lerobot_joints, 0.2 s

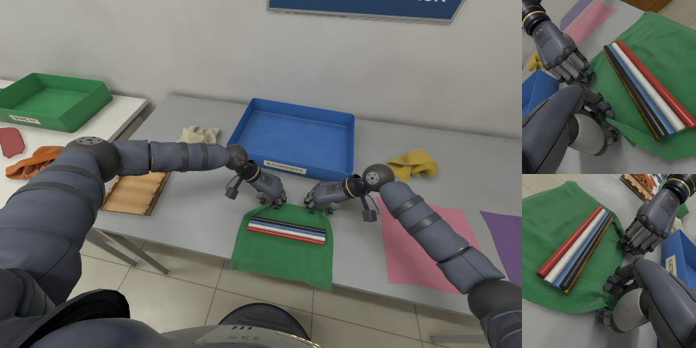R joints 33 34 -46 90 76 -70 -56, 483 -121 15, 0 0 -100, 5 100 0, 29, tips 15 27 124, 21 69 125, 4 72 125, -13 69 121, -28 70 109. L joints 69 33 -100 86 104 -40 -53, 481 49 14, 0 0 -100, 4 100 0, 12, tips 17 -40 120, 21 -66 124, 4 -68 124, -13 -68 122, -28 -70 109. Torso joints 787. Base. Head 10 52. Camera 123 12 641, 61 11 -79, 17 -98 0
{"right_j1.pos": 33.3, "right_j2.pos": 34.0, "right_j3.pos": -45.8, "right_j4.pos": 89.8, "right_j5.pos": 75.9, "right_j6.pos": -70.2, "right_j7.pos": -55.6, "right_grip.pos": 30, "right_thumb_x.pos": 15.5, "right_thumb_y.pos": 26.6, "right_thumb_z.pos": 124.0, "right_index_x.pos": 20.7, "right_index_y.pos": 69.2, "right_index_z.pos": 125.1, "right_middle_x.pos": 4.2, "right_middle_y.pos": 71.6, "right_middle_z.pos": 124.9, "right_ring_x.pos": -12.6, "right_ring_y.pos": 68.8, "right_ring_z.pos": 121.5, "right_little_x.pos": -27.9, "right_little_y.pos": 70.5, "right_little_z.pos": 109.1, "left_j1.pos": 68.7, "left_j2.pos": 32.9, "left_j3.pos": -99.9, "left_j4.pos": 86.4, "left_j5.pos": 103.7, "left_j6.pos": -40.3, "left_j7.pos": -53.0, "left_grip.pos": 13, "left_thumb_x.pos": 16.5, "left_thumb_y.pos": -39.8, "left_thumb_z.pos": 120.4, "left_index_x.pos": 20.5, "left_index_y.pos": -66.0, "left_index_z.pos": 124.0, "left_middle_x.pos": 4.2, "left_middle_y.pos": -68.3, "left_middle_z.pos": 123.8, "left_ring_x.pos": -12.7, "left_ring_y.pos": -67.6, "left_ring_z.pos": 121.6, "left_little_x.pos": -28.0, "left_little_y.pos": -69.8, "left_little_z.pos": 109.2, "t1.pos": 786.7, "forward.pos": 0.0, "left.pos": 0.0, "turn_left.pos": 0.0, "pan.pos": 10.0, "tilt.pos": 52.1}

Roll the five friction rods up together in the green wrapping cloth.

{"right_j1.pos": 33.4, "right_j2.pos": 33.5, "right_j3.pos": -46.0, "right_j4.pos": 89.3, "right_j5.pos": 75.6, "right_j6.pos": -70.2, "right_j7.pos": -55.6, "right_grip.pos": 2, "right_thumb_x.pos": 17.0, "right_thumb_y.pos": 46.5, "right_thumb_z.pos": 117.9, "right_index_x.pos": 20.7, "right_index_y.pos": 58.8, "right_index_z.pos": 122.4, "right_middle_x.pos": 4.2, "right_middle_y.pos": 65.4, "right_middle_z.pos": 123.3, "right_ring_x.pos": -12.6, "right_ring_y.pos": 65.4, "right_ring_z.pos": 121.5, "right_little_x.pos": -27.9, "right_little_y.pos": 67.7, "right_little_z.pos": 109.1, "left_j1.pos": 68.5, "left_j2.pos": 32.5, "left_j3.pos": -100.1, "left_j4.pos": 86.0, "left_j5.pos": 103.4, "left_j6.pos": -40.2, "left_j7.pos": -52.8, "left_grip.pos": 2, "left_thumb_x.pos": 16.9, "left_thumb_y.pos": -45.4, "left_thumb_z.pos": 118.4, "left_index_x.pos": 20.5, "left_index_y.pos": -58.6, "left_index_z.pos": 123.0, "left_middle_x.pos": 4.3, "left_middle_y.pos": -65.0, "left_middle_z.pos": 123.5, "left_ring_x.pos": -12.7, "left_ring_y.pos": -64.1, "left_ring_z.pos": 121.6, "left_little_x.pos": -27.5, "left_little_y.pos": -65.8, "left_little_z.pos": 109.2, "t1.pos": 786.4, "forward.pos": 0.1, "left.pos": 0.0, "turn_left.pos": 0.0, "pan.pos": 10.1, "tilt.pos": 52.1}
